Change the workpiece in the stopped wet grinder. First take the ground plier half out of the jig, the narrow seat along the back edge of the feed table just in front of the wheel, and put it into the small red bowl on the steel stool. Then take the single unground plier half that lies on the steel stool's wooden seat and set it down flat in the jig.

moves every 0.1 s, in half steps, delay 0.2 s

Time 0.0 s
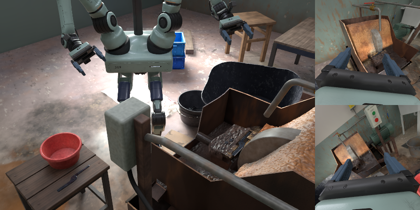C535 R434633513559516421422535448094e399555591 L594619549528530409404519477094e535544625

hold
R500502500
R500506500 L500498500
R500512500e500512500 Le490510508
R500518500e500518502 Le484516514
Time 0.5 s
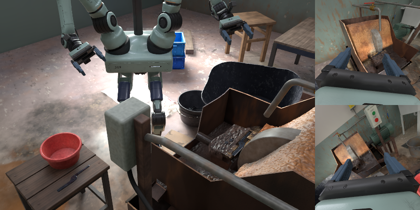C535 R434633513560516421422535448094e399556591 L594619549528530409404519477094e535544626

R500526500e502526504 Le478524517
R500530500e502532502 Le473530521
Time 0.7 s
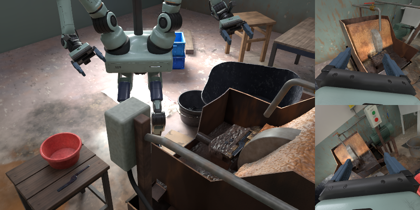C535 R434634513560516421422536448094e399557590 L594619549528530409404519477094e534545626

R500538500e502538500 Le471534523
R500542500e502542500 L500498500e467542525
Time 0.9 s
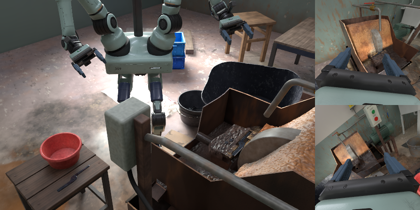C535 R434637513560516421422536448094e399559591 L594619549528530409404519477094e532547628

R500548500e502548500 Le463548525
R500552500e504552502 Le461554525
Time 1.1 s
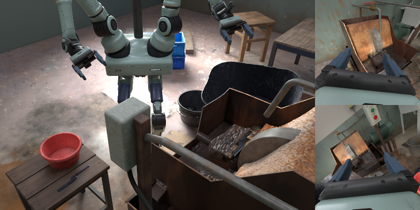C535 R434640513559516421422536448094e399562590 L594619549528530409404519477094e530550630

R500556500e504556502 Le459560523
R500558500e504558502 Le459562521
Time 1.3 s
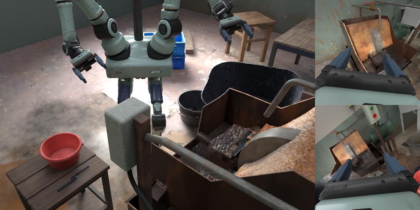C535 R434644513559516421422536448094e399566590 L594619549528530409404519477094e527554632

R500560500e502560500 Le462564517
R500560498e502560498 Le464564513
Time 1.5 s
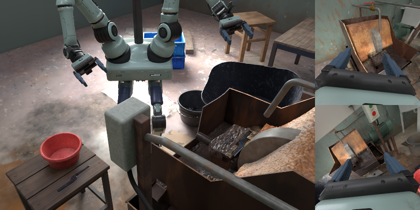C535 R434649513560516421422536448094e399571590 L594619549528530409405519477094e524559633

R500560498e502558498 Le466564509
R500558498e504556498 Le466564505
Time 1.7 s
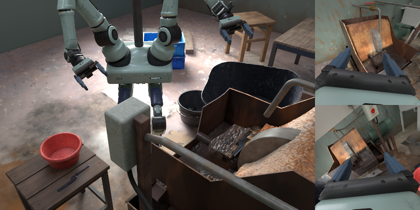C535 R434653513559516421422536448094e399576590 L594619549528530409404519477094e521564635

R500556500e504556500 L500500500e468562499
R500552500e504552502 Le470560495
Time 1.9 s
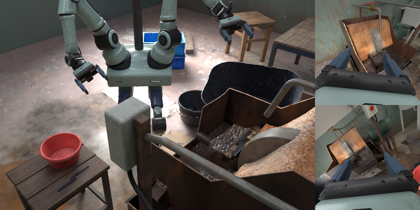C535 R434658513559516421422536448094e400580590 L594619549528530409405519477094e518569635

R500548500e504548502 L500500500e472556493
R500544500e502544498 L500502500e478548493
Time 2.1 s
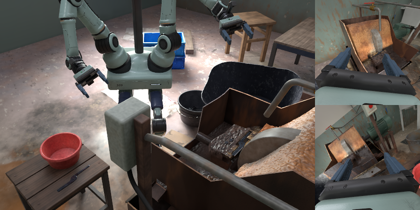C535 R434662513560516421422536448094e400585590 L594619549528530409405519477094e516574635

R500540502e500538496 Le482540494
R500536502e498532492 Le488532496
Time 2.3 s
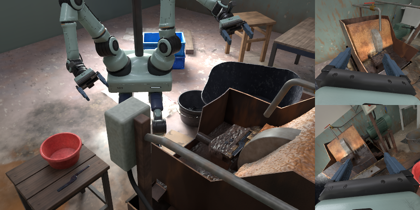C535 R434666513559516421422536448094e400588590 L594619549528530409405519477094e514578634

R500530500e498526492 Le490524496
R500524500e498520490
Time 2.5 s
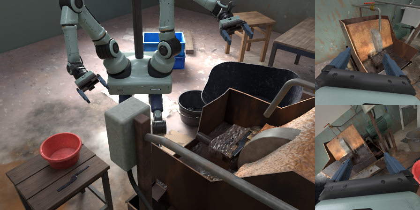C535 R434669513559516421422536448094e400591590 L594619549528530409405519477094e513581634

R500518500e498514492
R500512500
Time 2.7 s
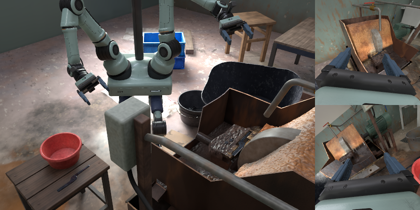C535 R434671513559516421422536448094e400593589 L594619549528530409405519477094e512583633

hold
hold
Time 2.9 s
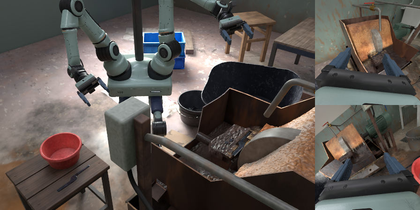C535 R434672513560516421422536448094e400594588 L594619549528530409405519477094e512584633

hold
R474488497512504506500 L489520472498508502500
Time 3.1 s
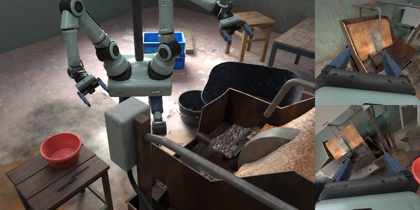C535 R434673513560516421422536448094e400594588 L594619549528530409405519477094e512584633

R448476495526508515500 L475540441496516506494
R422464496535512521500 L464562409496524508500
R414464498541516523500 L461572393494526510491
